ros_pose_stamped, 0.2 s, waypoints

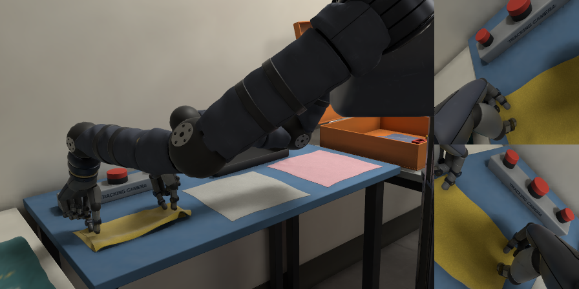R 514 -71 19, -17 17 -97, 84 -49 -23, 9, tips 15 30 124, 15 64 125, 6 43 75, -10 40 66, -21 39 60. L 647 66 20, -18 16 -97, -77 60 24, 9, tips 15 -30 124, 15 -63 126, 7 -43 74, -10 -40 66, -21 -39 60. Base. Camera 163 877 441, 22 -94 -26, -98 -21 -6
right_pose: {position: {x: 0.5143, y: -0.0706, z: 0.0193}, orientation: {x: -0.863, y: -0.490, z: 0.034, w: 0.115}}
right_gripper: {position: 0.0092}
right_thumb: {thumb_x: 0.0148, thumb_y: 0.0296, thumb_z: 0.1243}
right_index: {index_x: 0.0151, index_y: 0.0643, index_z: 0.1251}
right_middle: {middle_x: 0.0065, middle_y: 0.0433, middle_z: 0.0745}
right_ring: {ring_x: -0.0101, ring_y: 0.0400, ring_z: 0.0665}
right_little: {little_x: -0.0215, little_y: 0.0389, little_z: 0.0601}
left_pose: {position: {x: 0.6471, y: 0.0655, z: 0.0200}, orientation: {x: 0.436, y: -0.892, z: -0.111, w: 0.045}}
left_gripper: {position: 0.0086}
left_thumb: {thumb_x: 0.0149, thumb_y: -0.0297, thumb_z: 0.1243}
left_index: {index_x: 0.0151, index_y: -0.0633, index_z: 0.1255}
left_middle: {middle_x: 0.0066, middle_y: -0.0433, middle_z: 0.0741}
left_ring: {ring_x: -0.0098, ring_y: -0.0399, ring_z: 0.0658}
left_little: {little_x: -0.0210, little_y: -0.0391, little_z: 0.0595}
base: {forward: 0.0000, left: 0.0000, turn_left: 0.000}

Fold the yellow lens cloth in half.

right_pose: {position: {x: 0.5151, y: -0.0714, z: 0.0167}, orientation: {x: -0.864, y: -0.489, z: 0.036, w: 0.115}}
right_gripper: {position: 0.0126}
right_thumb: {thumb_x: 0.0147, thumb_y: 0.0295, thumb_z: 0.1243}
right_index: {index_x: 0.0141, index_y: 0.0720, index_z: 0.1269}
right_middle: {middle_x: 0.0066, middle_y: 0.0432, middle_z: 0.0739}
right_ring: {ring_x: -0.0102, ring_y: 0.0402, ring_z: 0.0657}
right_little: {little_x: -0.0207, little_y: 0.0389, little_z: 0.0596}
left_pose: {position: {x: 0.6483, y: 0.0655, z: 0.0170}, orientation: {x: 0.436, y: -0.892, z: -0.112, w: 0.046}}
left_gripper: {position: 0.0132}
left_thumb: {thumb_x: 0.0147, thumb_y: -0.0297, thumb_z: 0.1244}
left_index: {index_x: 0.0132, index_y: -0.0719, index_z: 0.1270}
left_middle: {middle_x: 0.0062, middle_y: -0.0432, middle_z: 0.0748}
left_ring: {ring_x: -0.0097, ring_y: -0.0400, ring_z: 0.0662}
left_little: {little_x: -0.0214, little_y: -0.0389, little_z: 0.0602}
